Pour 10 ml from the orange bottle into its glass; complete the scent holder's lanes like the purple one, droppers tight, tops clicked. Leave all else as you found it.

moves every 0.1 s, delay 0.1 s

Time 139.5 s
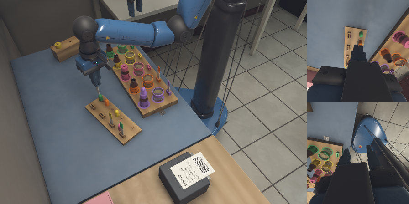C550 R478666526500600500560500580046e543628566 L449668412495600499574504567001e525628439

L534484534498505508500
L534484534499505506500
L532486533499505502500
L531488531500505499500
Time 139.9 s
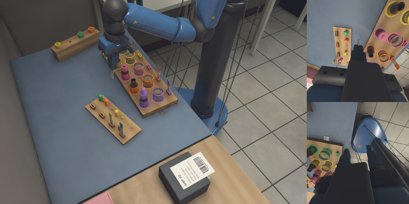C550 R478666526500600500560500580046e543628566 L463660427483598496577516562001e545633447

L528496527501504496500
L526505525501503494500
L528514527501504493500
L531519529501504492500
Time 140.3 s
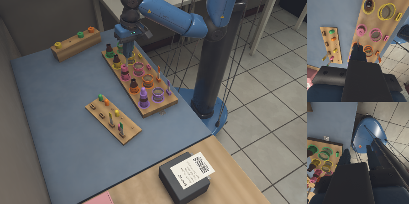C550 R478666526500600500560500580046e543628566 L476658440487599497581512557001e556634449

L532518529502504492500
L530515527502504493500
L523515522501503496500
L516516515501502498500
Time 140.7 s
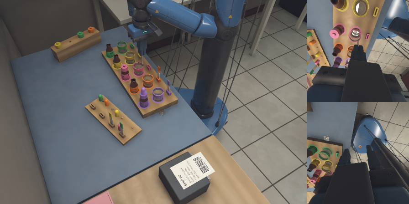C550 R478666526500600500560500580046e543628566 L489666452498600499586502552001e566633448

L510514509
L505511505500501500500
hold
hold
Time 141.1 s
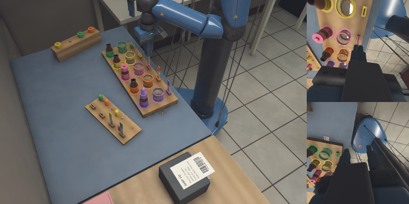C550 R478666526500600500560500580046e543628566 L494672457500600500587500550001e572632446

L499500500
hold
hold
L500501500
L500504500
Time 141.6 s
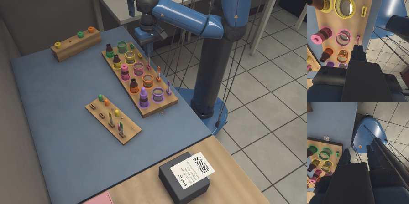C550 R478666526500600500560500580046e543628566 L494673457500600500587501550001e572632446

L500505500
L500505500
L500505500
L500505500501500500500
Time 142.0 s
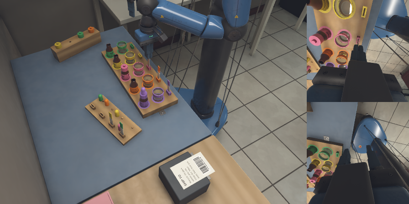C550 R478666526500600500560500580046e543628566 L494675457500600500587500550001e572632446

L500504500
L501504500
L500505500
L500505500
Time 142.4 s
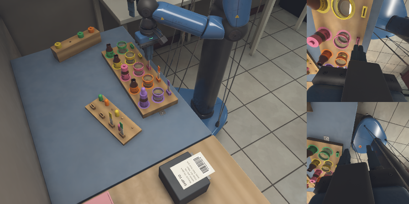C550 R478666526500600500560500580046e543628566 L494677457500600501587500550001e573632446

L500504500
L500504500
hold
hold
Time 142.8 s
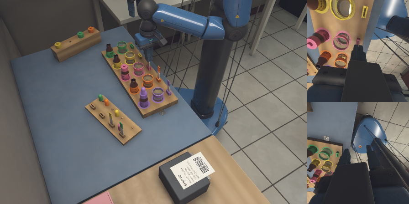C550 R478666526500600500560500580046e543628566 L494679457500600500587500550001e573632446

L500501500500500500521
hold
hold
hold
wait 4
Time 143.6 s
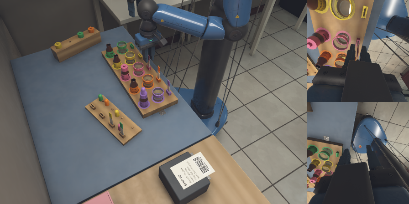C550 R478666526500600500560500580046e543628566 L494679457500600500587500550022e573632446

hold
hold
L501492500
L501485500
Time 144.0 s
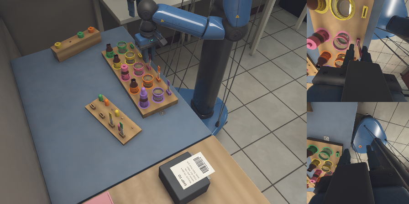C550 R478666526500600500560500580046e543628566 L494679457500600501587500550022e573632446

L503477497
L507472493
L514476485
L522484477
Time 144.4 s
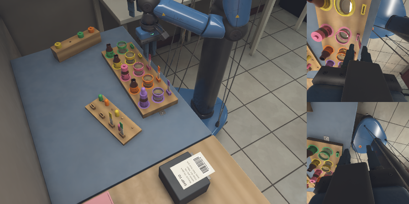C550 R478666526500600500560500580046e543628566 L496670456499600501587500550022e573632447

L526492473500499499500
L525497474
L519500480
L511501488499500500500
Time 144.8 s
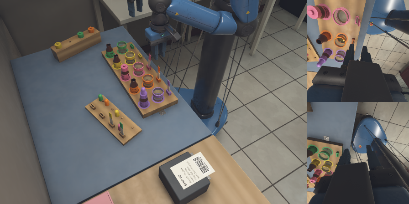C550 R478666526500600500560500580046e543628566 L506665445500600501586499550022e582629452

L505501494
hold
hold
hold
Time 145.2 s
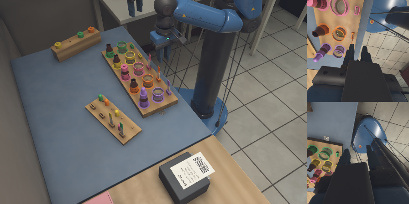C550 R478666526500600500560500580046e543628566 L509666441500600500586500550022e585628454

R500499500 L500499500
R500494500e500495499 L500494500e500495500
R500487500e500487499 L500487500e500487500
R500483500e500481500 L500483500e500481500
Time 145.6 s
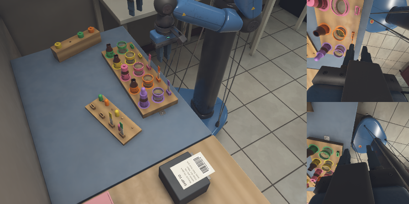C550 R478664526500600500560500580046e543628566 L509664441500600500586500550022e585627454

R500483500e500482500 L500483500e500482500
R501488501e500487500 L500488500e500487500
hold
hold
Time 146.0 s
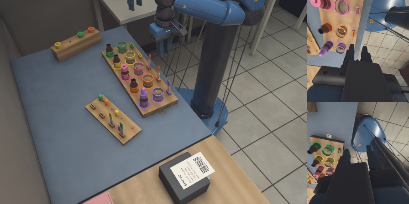C550 R478658526500600500560500580046e543620566 L509658441500600500586500550022e585620454

hold
hold
L495500494500499500506
L488502485500498500500
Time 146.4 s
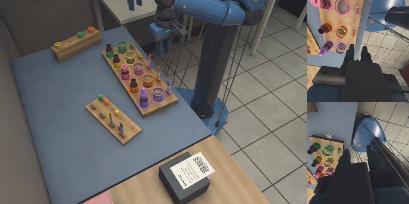C550 R478658526500600500560500580046e543620566 L509658441500600500586500550022e585620454

L479503475500497500500
R499500499 L472504467500496500500
L467505461500495500500
L466506458499495500500
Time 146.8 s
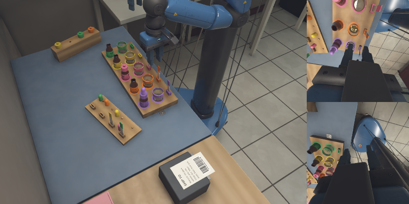C550 R478658526500600500560500580046e543620566 L499659429500600501583500555028e573624455

L466506458499495500500
L466506459499494500500
L466506459499494500500
L466507459499495501500
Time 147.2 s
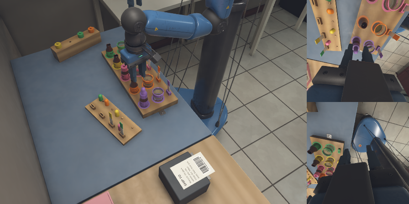C550 R478658526500600500560500580046e543620566 L484662410500600500578499562028e553626448

L467510459500495501500
L467512460500495500500
L468513462499495500500
L471513466499496500500
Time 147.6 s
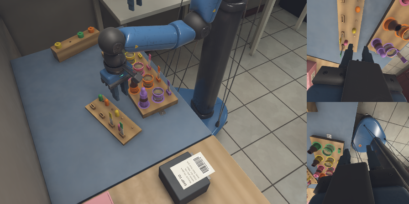C550 R478658526500600500560500580046e543620566 L469667392500600501574499568028e537623437

L479510475499497501500
L487506484499498501500
L494503494
L498500499
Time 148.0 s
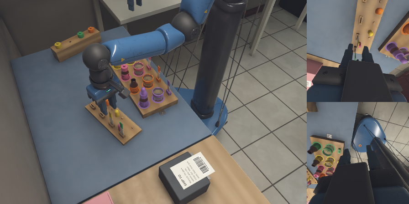C550 R478658526500600500560500580046e543620566 L461671382500600500571500571028e526619429

hold
hold
L500508501
L500516500
